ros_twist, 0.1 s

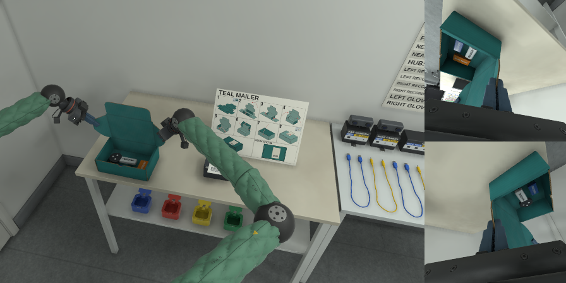R 903 -90 973, 29 56 -78, -91 42 -3, 2. L 901 211 973, 28 -57 -78, 91 41 3, 2. Base. Camera -26 -479 1891, 71 13 -69, 22 -97 5

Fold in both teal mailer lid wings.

right_twist: {linear: {x: -0.048, y: 0.034, z: -0.005}, angular: {x: 0.06, y: -0.01, z: -1.14}}
right_gripper: {position: 0.000}
left_twist: {linear: {x: -0.047, y: -0.031, z: -0.008}, angular: {x: -0.05, y: 0.00, z: 1.12}}
left_gripper: {position: 0.000}
cmd_vel: {linear: {x: 0.000, y: 0.000}, angular: {z: 0.00}}
